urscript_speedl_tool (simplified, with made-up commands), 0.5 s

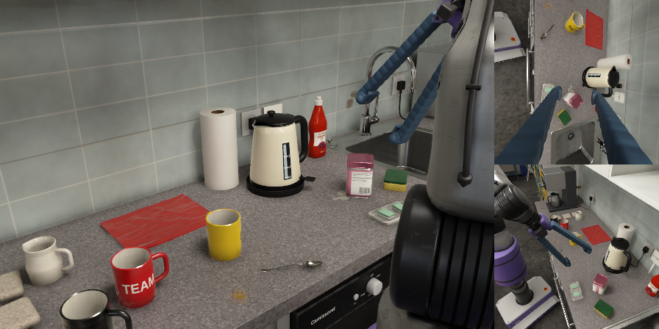R 318 299 1027, -36 83 42, -44 -55 71, 108. Camera 1489, -1 38 93, 100 3 0

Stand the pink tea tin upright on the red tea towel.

speedl(in_tool([-0.050, 0.053, 0.158, 0.52, -0.31, -1.09]), a=5)
rq_move(110)
